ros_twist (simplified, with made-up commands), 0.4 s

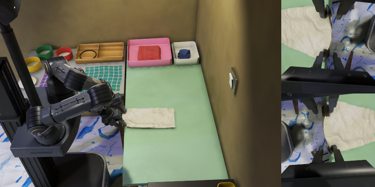R 409 16 9, 49 13 -86, 87 1 49, 30. L 405 130 7, 49 -6 -87, -87 -1 -49, 30. Base. Camera 608 -1176 1368, -5 73 -68, 100 1 -6

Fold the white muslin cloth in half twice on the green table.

right_twist: {linear: {x: -0.004, y: 0.000, z: -0.004}, angular: {x: 0.00, y: -0.14, z: 0.00}}
right_gripper: {position: 0.030}
left_twist: {linear: {x: -0.004, y: 0.002, z: -0.005}, angular: {x: -0.02, y: -0.14, z: -0.02}}
left_gripper: {position: 0.030}
cmd_vel: {linear: {x: 0.000, y: 0.000}, angular: {z: 0.000}}
